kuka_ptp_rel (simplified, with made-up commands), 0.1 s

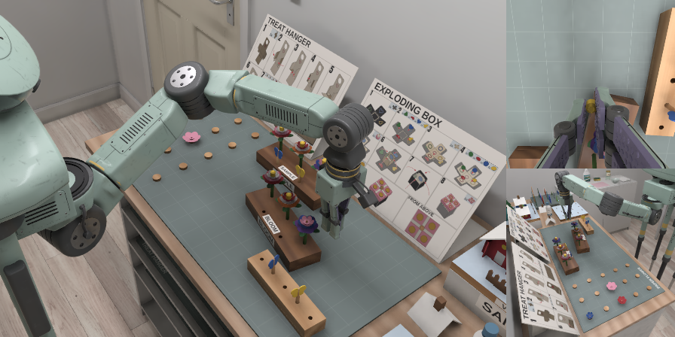R joints -16 114 83 88 66 96 14, 674 -280 134, 1 -1 -100, -100 -2 -1, 9. Torso joints 613. Base. Camera 78 -826 955, 44 62 -65, 82 -57 1

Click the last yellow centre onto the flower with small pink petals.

PTP_REL {A1 -2.37, A2 -1.34, A3 -2.78, A4 2.33, A5 0.71, A6 1.71, A7 -0.75}
GRIP(0.2)
